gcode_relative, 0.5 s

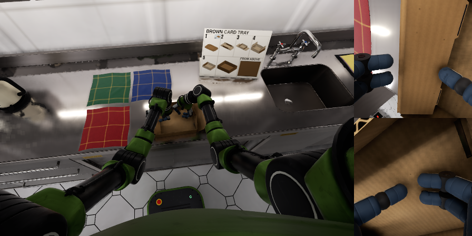R 588 -111 6, -10 16 -98, -47 -88 -10, 12, tips 0 -15 130, 12 14 131, -12 14 130. L 552 60 49, -1 57 -82, 0 -82 -57, 51, tips 0 38 130, 12 -30 130, -12 -30 130. Base. Camera 97 -11 873, 48 -7 -88, -15 -99 0

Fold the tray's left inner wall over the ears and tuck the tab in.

T1 G91 G1 X0.0 Y-0.3 Z-0.1 A0.0 B0.0 C0.0 S18.8
T2 G91 G1 X-0.2 Y3.3 Z-8.6 A-4.9 B-0.1 C0.2 S31.3
T2 M100 (thumb) 0.0 -6.9 -1.2
